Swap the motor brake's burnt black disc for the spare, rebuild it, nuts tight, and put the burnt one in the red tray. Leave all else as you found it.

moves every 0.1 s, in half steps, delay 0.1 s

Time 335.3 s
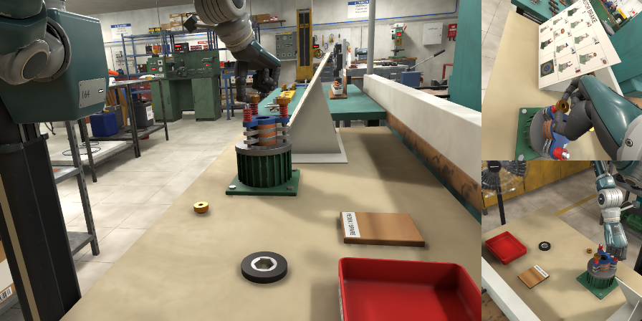C516 R507521440499600501571500570011t519528607i518564608m506545563r490543556l478542551e449425370

R501500496498542499500t498503498i500496498e496482524
R501500496496542499500t498502498m500500501r500500501e502494513
R503500497496542499500l501499501e511508500
R503500497496558499500m500500502r500499502e524522493
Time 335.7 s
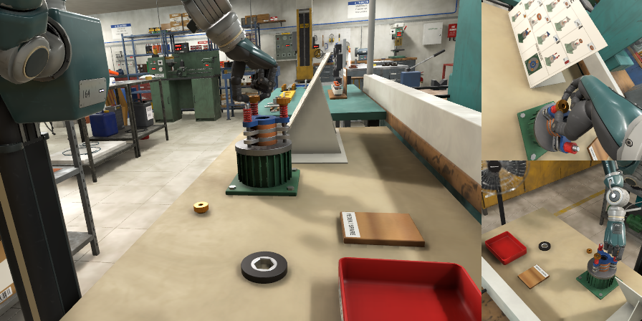C516 R507521440499600501589500546012t519528607i518564608m506545563r490543556l478542551e449424373

R501500496496584499500t498504498i501494498m500500501r500500501e545538499
R501500498496604499500t498506497i501493497e558540521
R501498498496610499500m500500499r500501499
R499498497496612499500l500501499
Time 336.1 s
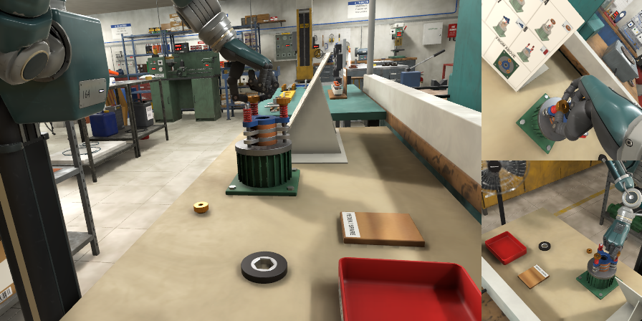C516 R507521440499600502599501487012t518528607i518564607m506545564r490543557l478541552e459430378

R498498499496612499500i501494498e547508589
R498498499496586499500t500503499i501497499e546528550
Rt501500500i500499500m500500501r500500501l500499501
R499498496497484501500t501498500i500500499
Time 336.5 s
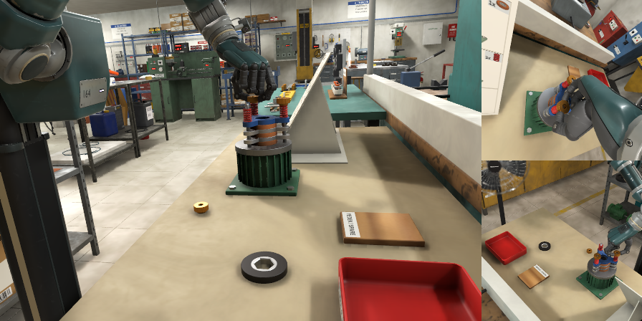C516 R506521440500600501570501428011t517528607i518564608m506545564r490543557l478542551e466432389

R501498496497432501500t501498500i500501500
R501500496498402499500t500498499i500502499
R501500498498390499500t499497500i500503500e468526393
R501500498498388499500t498495500i499506500m500499503r500500502l501500502
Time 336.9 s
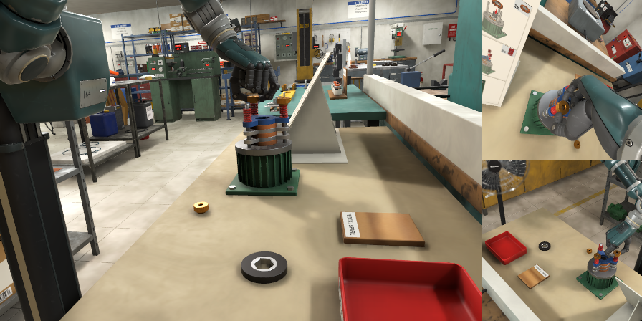C516 R507521439499600501595501468016t518525607i518566607m506545565r490543558l478541552e462436373

R502498501499390497500t498495499m500499506r500498505e463540400
R502500501501398498500t499499499m500499507r500498505l501499505
R501500503501410498500m500500506r500500503l500499503
R501500503499420497500t500502500r500500502l500500503
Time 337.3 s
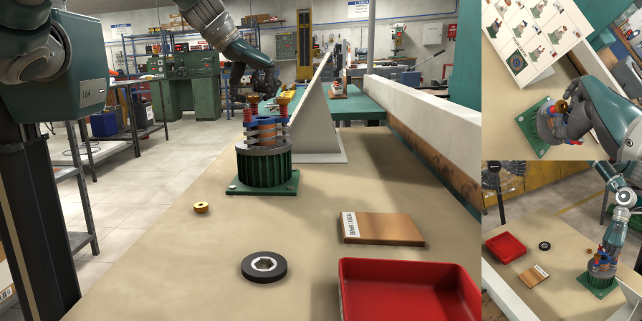C516 R507521439499600501591501541022t516520606i517571607m506543571r490541562l479540556e456444356

R501500503499424497500m500500502r500500502l500500502e497560454
R499500502500426500500e509582457
R499502502502426501500
R499500502500424500500r500499501l500499501
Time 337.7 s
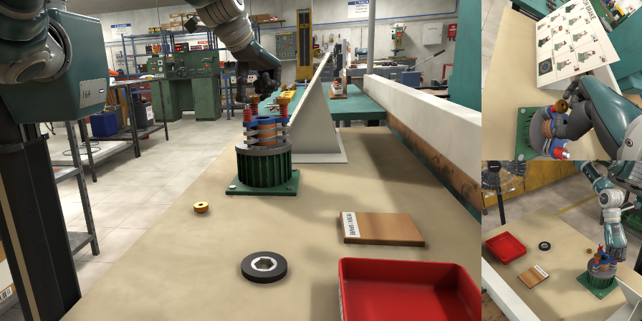C516 R507521440500600500558500582020t516522606i517571607m506543574r490541565l478540558e457457349

R499500504500418500500
R496500505500412500500r500499501
R496502505502402501500l501500501e549552534
R496500505500394500500
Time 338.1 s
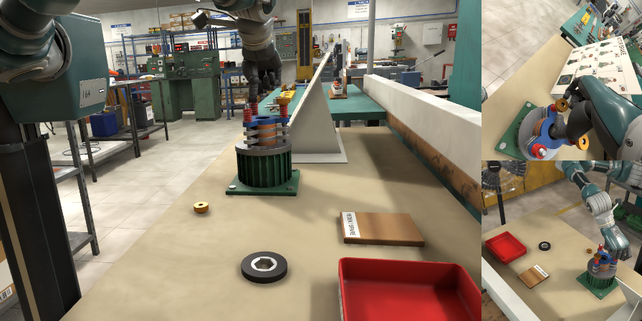C516 R508521440500600500502500600020t516522606i517571607m506543574r490540566l478539559e465469351

R497500508500390500500
R495500507500390500500e561524579
R494500504500388500500e555508585
R495498502500388500500
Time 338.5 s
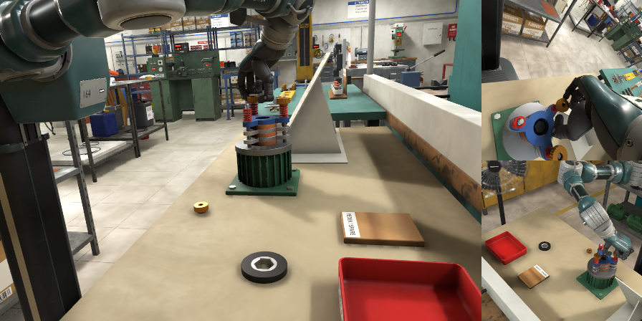C516 R507521441500600501431499573020t516522606i517571607m506543574r490540566l479539560e476474366

R495500502498388499500e543502589
R495500502498390499500e533486586
R495498502496390499500e519450583
R496498501497388497500t500502500i500498500e509424582
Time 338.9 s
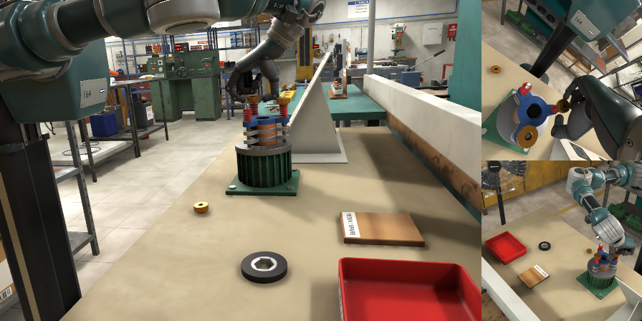C516 R507521441499600502400499502020t516522606i517571607m506543574r490540566l479539560e483471383

R498498499497388497500t501505500i501495500e502436566
R496498499498394499500e498456548
R498498499498430499500i501495500
R498498499498470499500t500502500
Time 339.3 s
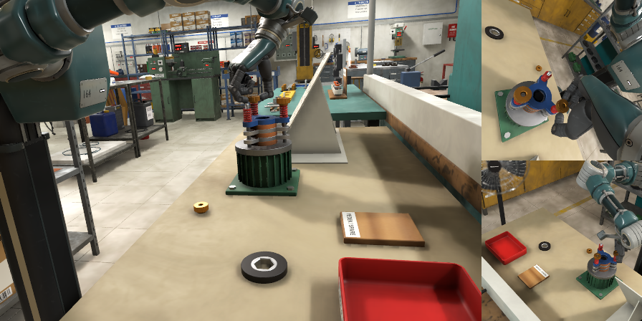C516 R506521441499600501426500433014t517526606i518567607m506543574r490540566l479539560e482461393

R500500500498494499500t500502499i500496499l500500499
Rt501514494i502485492m500500498r500500498l500500498
R499500502498506499500t503524488i505477485m500500497r500500497l500500497
R499498502501540498500t503522489i505480487m500500497r500500497l501500497e500502494
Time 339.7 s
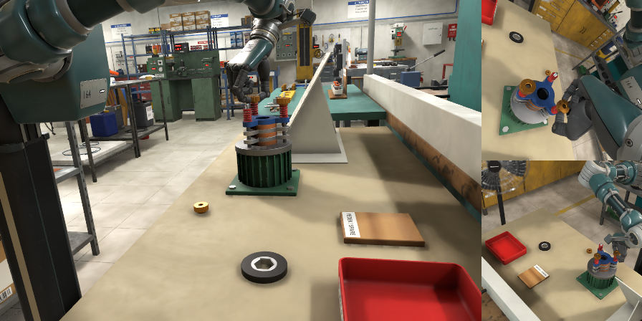C516 R506521440500600500430500429010t517528605i518564607m506543573r490540565l479539558e482461393

R499498504501580498500t503520491i504481490m500500497r500500497
R501498504500604500500t502515494i503485493m500500497r500500497l501501498e495508466
R501498504500610500500t501511496i502489496m500500497r500500497l500500498
R501500503498610499500t500506498i501492498m500500497r500500497l500500498e483502441
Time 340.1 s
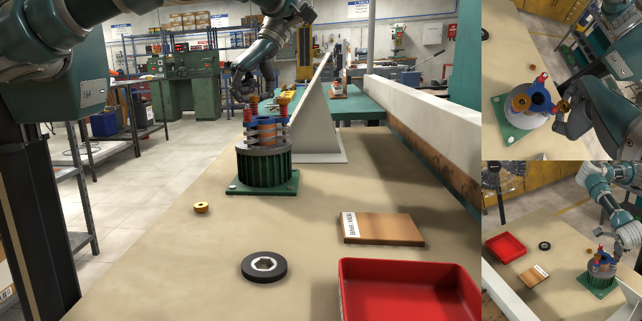C516 R507521440500600500403500478009t518529606i518564607m506543569r490540561l479540555e481462386

R501500503500608500500t500504499i500493498m500500497r500501497l500500498
R501500503500608500500t500503499i501494498m500500497l500501498
R502502501501610498500m500500497r500501497l500501498e463514408
R502502501501610498500t500502499i501494498m500501498e456522404
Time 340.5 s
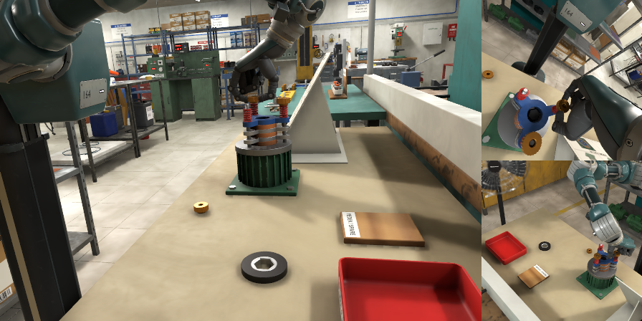C516 R507521441500600500415500552011t518529607i518565608m506543565r490541558l479540553e475463370

R503502499501610498500r499501499l500501499
R503502499500610500500i500495498r499502500e443484427
R503502499501608498500i501494498
R503502497501606498500t499504498e438442459
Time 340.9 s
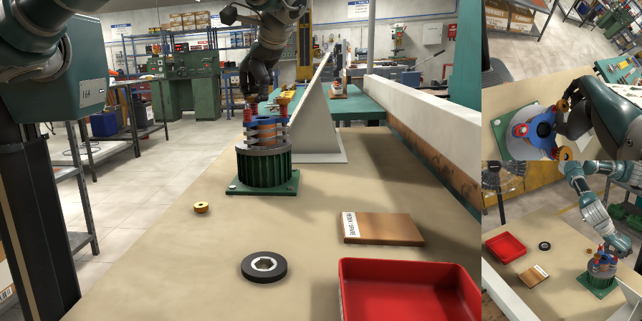C516 R507521440499600500477500597012t518528607i517565608m506544563r490542556l478541551e464460355

R503500497499602497500i501493497
R501500498499594497500t499505498i501492497r500500499e449396518
R500500500499584497500t499506498m500501499
R498498499499578497500e454356598
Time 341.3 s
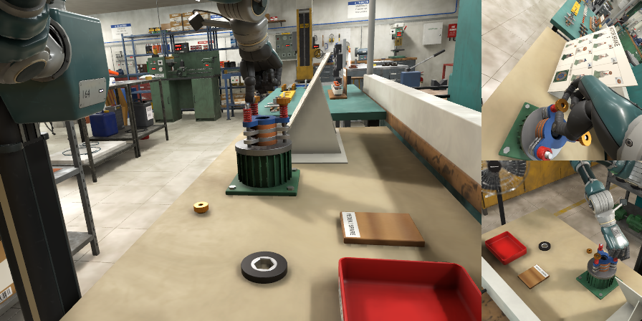C516 R507521440500600500545500589011t518528606i518564607m506544563r490543556l478541551e454440358

R498496499501564498500e461384597
R498496499500552500500t500505498e477436566
R501498498500546500500i501494498e491474533
R500498500500544500500t500504498i501495498e500490517
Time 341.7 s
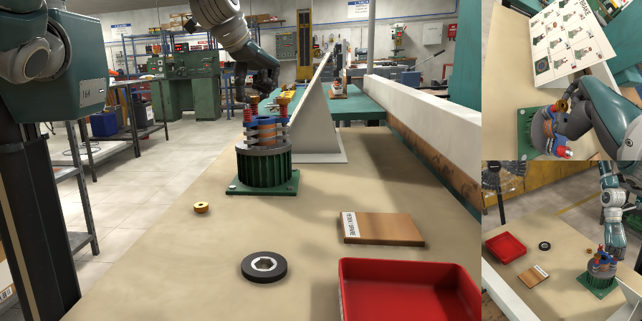C516 R507521440500600500578500562012t517528607i518564608m506545562r490543556l478541551e448424372

R499498502500546500500t499503498i500496498e508506501
R499500502500564500500m500499501e527526490
R499500502498586499500t499502499i500497499m500499502r500500501l500500501e547542493
R499500502498602499500m500499503r500500502l501500502e560544515
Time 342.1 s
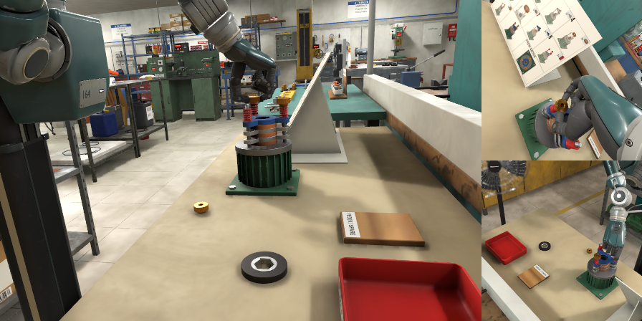C516 R507521439500600500596500527012t517528607i518564608m506545563r490543556l478541551e453428372

R499498504500610500500t500503498i501496499
R498498506500612500500
R497498508498610499500t502502498i500498499e544506590
R500500506497576501500t501501499i500499499e539520552
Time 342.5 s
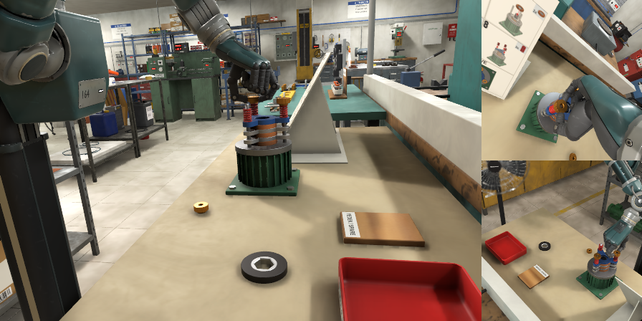C516 R506521439501600501588500453011t515527607i518563608m506544566r490543558l479541553e462430386

R502500505499530502500t501500500i500500499
R501500503499470502500t501499500i500501500
R502500501499420502500t501498500i500501500
R501500498499390502500t501498500i500502500e469526389
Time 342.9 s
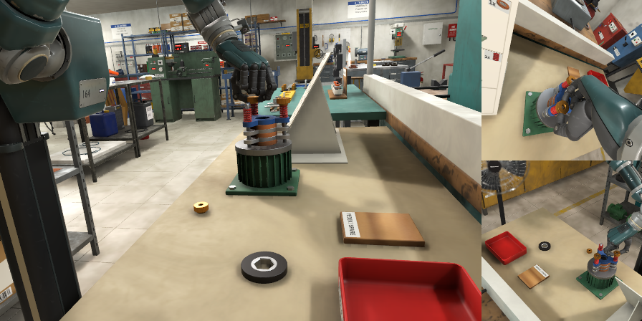C516 R507521440501600500585499447013t514526608i518565608m506544566r490543558l479541553e463433381

R501500498499382502500t500496500i500504500
R498500499499388502500t500495499i499506500m500499504r500498503l500499502e463542394
R497502501500400500500t501496498m500500506r500498504l500500503
R499500504500410500500t501500499m500500506r500500502l500499505
